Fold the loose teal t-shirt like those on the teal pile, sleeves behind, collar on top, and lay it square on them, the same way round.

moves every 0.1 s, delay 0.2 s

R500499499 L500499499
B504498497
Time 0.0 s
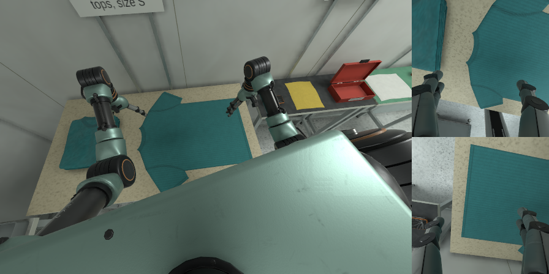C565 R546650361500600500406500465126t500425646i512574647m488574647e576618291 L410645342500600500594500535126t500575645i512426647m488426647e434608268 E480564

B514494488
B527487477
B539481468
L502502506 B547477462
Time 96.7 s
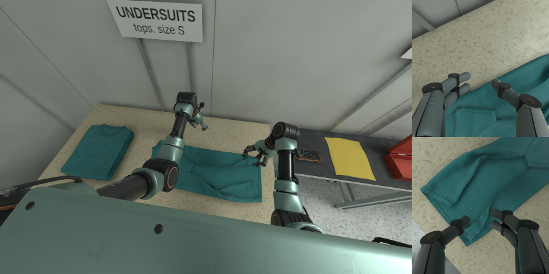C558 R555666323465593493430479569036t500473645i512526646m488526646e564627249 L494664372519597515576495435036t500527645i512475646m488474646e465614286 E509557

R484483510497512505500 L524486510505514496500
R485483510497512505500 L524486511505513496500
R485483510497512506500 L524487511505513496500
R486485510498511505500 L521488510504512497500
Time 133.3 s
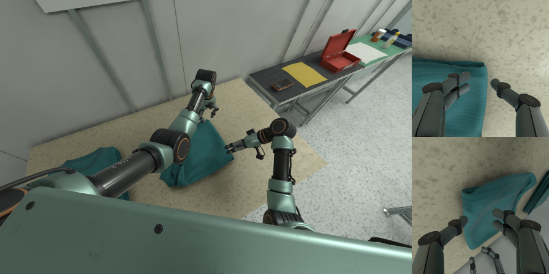C558 R531651328434575506432445452043t500469646i512529647m488530647e557627248 L503652375503600498589499546035t500527645i512475646m488474646e474596301 E509557

R499509500499500497500 L502510498500500505500
R499506499 L501507498499500504500
R499505499500500498500 L501506497499500503500
R499506499 L500506498
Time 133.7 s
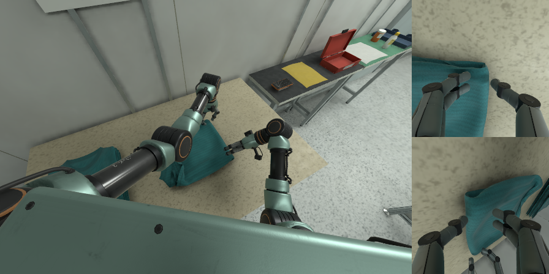C558 R531655328438578505430447452043t500469646i512529647m488530647e556627248 L504657374495600497588506546035t500527645i512475646m488474646e476593303 E509557

R499508499 L500508498
R499509499 L499508498
R500508499 L499507499
R500507499 L499506499
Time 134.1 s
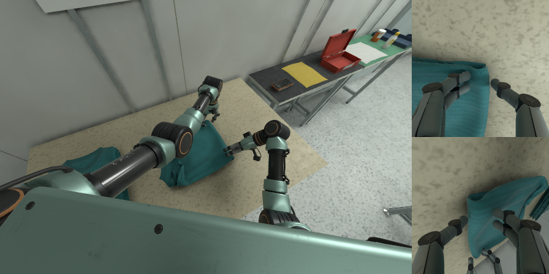C558 R530658328438579505430448452043t500469646i512529647m488530647e555627248 L504660374494600496588507546035t500527645i512475646m488474646e476592303 E509557

R500505499 L499505499
R500503499 L499503498i500499500
Rt500501500m500499500 L499502498t500498500i500501500m500502500
R498503498499500500500t500503499i500497499m500496499 Lt500496499i500503500
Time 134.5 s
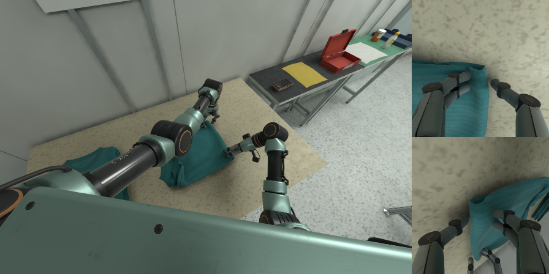C558 R531661328439579505429448452042t500471645i512529647m488530647e555627248 L504663374494600496588507546035t500527645i512475646m488474646e476591304 E509557

Rt500507498i500493498m500493498 L498500498t500497500
R497502498t500513496i500488497m500488497 L497500497t500496499i500503500m500503500
R497501497t500519494i500484496m500484496 L497500497t500487496i500510498m500510498
R498500498t500514496i500488497m500489497 L497500497t500476490i500518494m500518494
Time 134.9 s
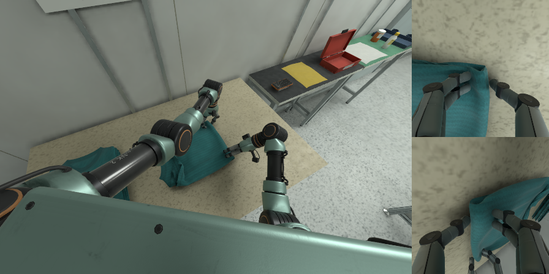C558 R530662328439579504429448452033t500476644i512526646m488525646e555628247 L504663374493600496588507546031t500524645i512476646m488476646e476591304 E509557

R499500498t500506499i500493499m500494499 L497500497t500473487i500522492m500522492
R498500498t500500502i500497501m500498501 L497500497t500480490i500518493m500518493
R498501498t500498502i500499501m500499501 L497500498t500487495i500514495m500513496
R498501499t500499502i500499501m500499501 L497500498t500489496i500512496m500512497
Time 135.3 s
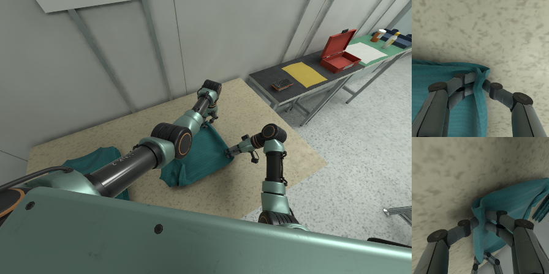C558 R530662328439579504429447452008t500489641i512515643m488515643e554628247 L503663373494600496588507546004t500508639i512487643m488487643e476593303 E509557

R498501499 L497500498t500486494i500515495m500514495
R497501498t500500501 L496501498t500484492i500516494m500516494
R497501498t500502500i500498500m500498500 L496501497t500483491i500517493m500517493
R498501498t500504499i500496500m500496500 L496501497t500482490i500518492
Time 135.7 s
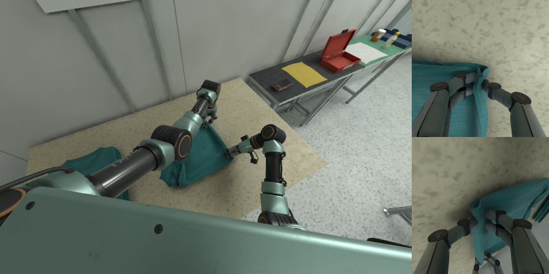C558 R529663327438579504430447452010t500487643i512514645m488514645e553628246 L502663373494600497588507546003t500508641i512488644m488488644e475594302 E509557

R498501498t500507498i500494499m500494499 L496501497t500481490m500518492
R497501498t500510496i500491497m500491497 Li500518492
Rt500513494i500489496m500489496 L496502498
R498501498t500515493i500487495m500487495 Li500519492
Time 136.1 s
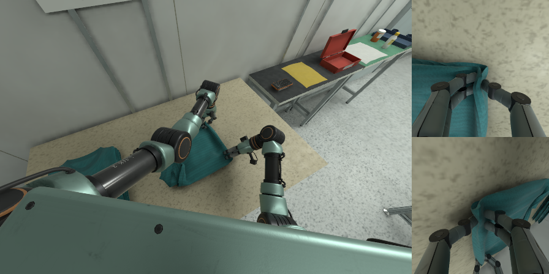C558 R528664327438579504430447452006t500489643i512512645m488512645e553628246 L501663373494600497588507546003t500508641i512488645m488488644e475596301 E509557

R497502498t500518490i500484493m500484493
Rt500522488i500481492m500482492 L498501498500500500500
R498501499t500522487i500481491m500481491 Li500519491
Lt500480489m500519492
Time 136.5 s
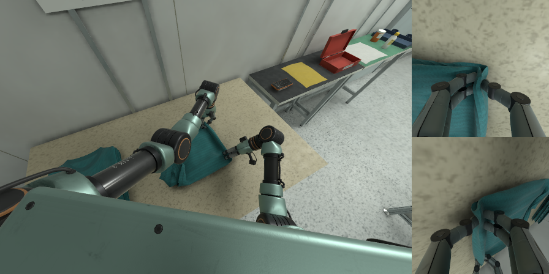C558 R527664327438579504430447452003t500491642i512511645m488511645e552628246 L501663373494600497588507546003t500508641i512488645m488488644e475596301 E509557

Rt500522487i500480491
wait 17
R499500499 L498501499
R499496499e500495500 L498497499e499494501
R499490499e500488500 L498490499e499488501
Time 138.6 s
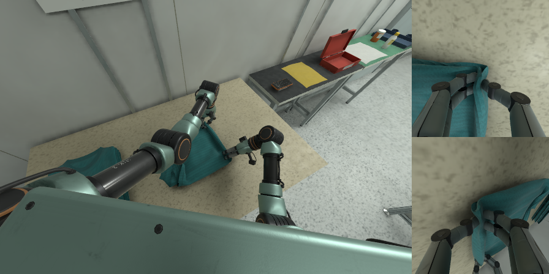C558 R527663326438579504430447452003t500491642i512511645m488512645e552628246 L501663373494600497588507546003t500508641i512488645m488488645e475596301 E509557

R499484499e500482500 L498484498e499482501
R499478499e501479501 L499478498e500478501
R500473498e500478502 L499473498i500520491e500477501
R500473498e501478502 L500472499e500477501
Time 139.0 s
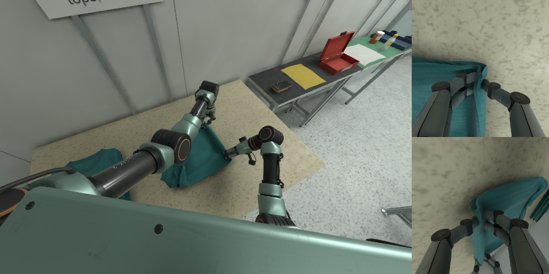C558 R527663326438579504430447452003t500491642i512511645m488511645e552629245 L501663372494600497588507546003t500508641i512488645m488488645e475598300 E509557

R500476499e501478502 L500475499e500477501
R500478500e501478502 L500478499e500477502
R500478500e501479502 L499478499e500477502
R500479499e501479501 L500478499m500520491e500477502
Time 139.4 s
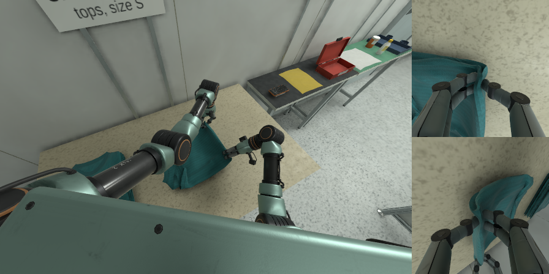C558 R527662326439579504429447452003t500491642i512511645m488511645e551629245 L501662372494600497588507546003t500508641i512489645m488488645e475598300 E509557

R500479498e501479501 L500478499e500477502
R499480498e501480501 L499480498e500478502
R499478499e501479502 L499478499e499478502
R500479499e501479502 L499479499t500479488e499478502
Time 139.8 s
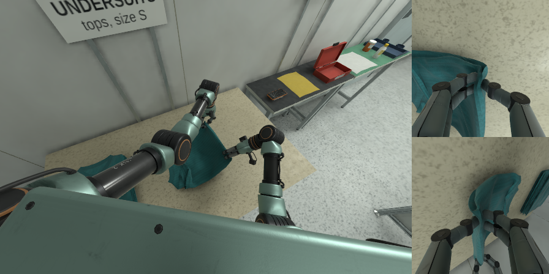C558 R527662326438579504429447452003t500491642i512511645m488511645e551629245 L501662372494600497588507546003t500508642i512489645m488488645e475598300 E509557

R500479499e501479502 L499478499e500477502
R500479499e501479501 L499478498e500478501
R499478499e501479502 L500478498e500477502
R499479499e501479502 L500479498e500477502
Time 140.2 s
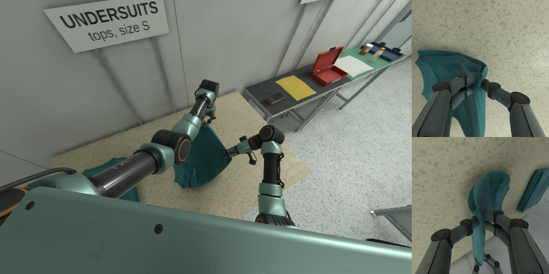C558 R527662326439579504429447452003t500491642i512511645m488511645e551629245 L501662372494600497588507546003t500508642i512488645m488488645e475598300 E509557

R500479499e501479502 L499479499e500477502
R500479499e501479501 L499479499e499477502
R500479499e501479501 L499479499e500477502
R500479499e501479501 L500478498e500477502
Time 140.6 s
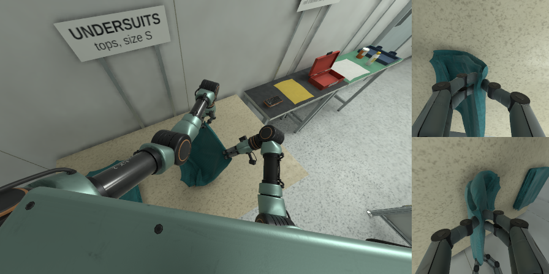C558 R527662326439579504429447452003t500491642i512511645m488511645e551628245 L501662372494600497588507546003t500508642i512488645m488488645e475597300 E509557

R500482499e501479501 L499481498e499477502
R500487499e502481501 L499486498e499478503
R499492498e501488501 L499492499e499485503
hold
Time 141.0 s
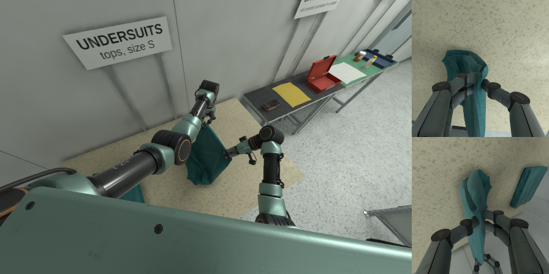C558 R527664326438579504430447452003t500491642i512511645m488511645e552629245 L501664372494600497588507546003t500508642i512488645m488488645e475598300 E509557

R500499499
hold
hold
hold
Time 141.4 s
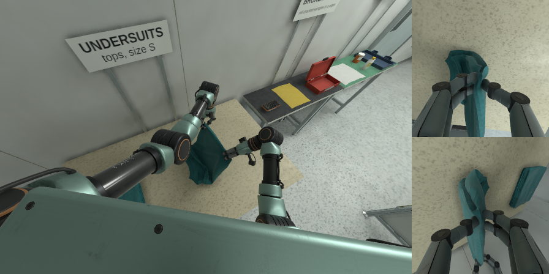C558 R527664326439579504429447452003t500491642i512511645m488511645e552628245 L501664372494600497588507546003t500508642i512488645m488488645e475597300 E509557

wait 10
R500497500 L500498499
R501496501501500499500 L501496500501500499500
R502494502 L503493502501500498500
R503492503501500499500 L503492503501500498500
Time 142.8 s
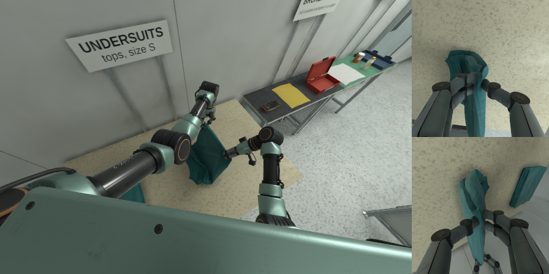C558 R527664326439579505429448452003t500491642i512511645m488511645e552628245 L501663373494600497588507546003t500508642i512488645m488488645e475597300 E509557

R504489505502500498500 L504490506501499497500
R506487507502500497500 L505488507501499496500
R507485509503500497500 L507485509502499496500
R508484510503501497500 L508484509502499496500
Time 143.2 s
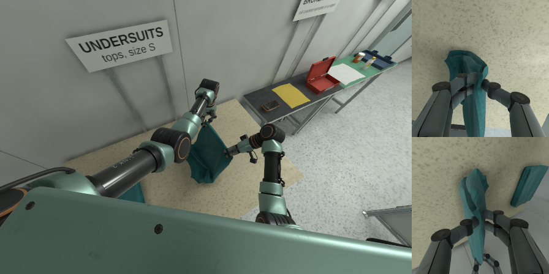C558 R529660329441581506428451451003t500491642i512511645m488511645e552627247 L503660375499600498588502547003t500508642i512489645m488488645e475594302 E509557

R509481510503501496500m500481491 L509481510502499494500
R510479512503500496500 L508480510502499494500
R510479513504499495500 L507479511502499494500
R510479513505499494500 L507479510502498494500
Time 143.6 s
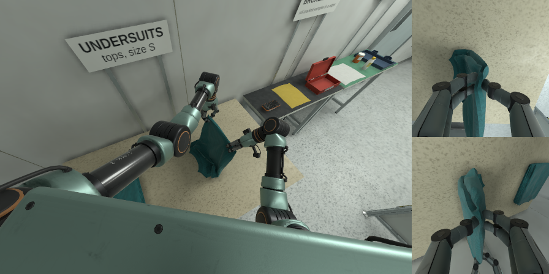C558 R533654333445583510425456450003t500491643i512511645m488511645e553626252 L506654380505600501587495548003t500508642i512489645m488488645e474590305 E509557

R510479512505499494500 L507479510503497494500
R510480512504498494500 L506479509503497494500
R511479513504498494500 L505478510503498494500
R510479513505498494500 L504479509502498495500
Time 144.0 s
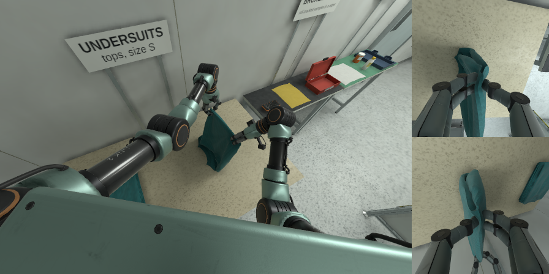C558 R538644340453587515423467446003t500491643i512510645m488511645e554623258 L511644385514599505585485551003t500508642i512489645m488489645e474587307 E509557

R510480513505498493500 L504480509502497495500
R510480513506497492500 L504480509503496494500
R510480514506496492500 L503480508504495494500
R510480513506496492500 L503480508504495494500
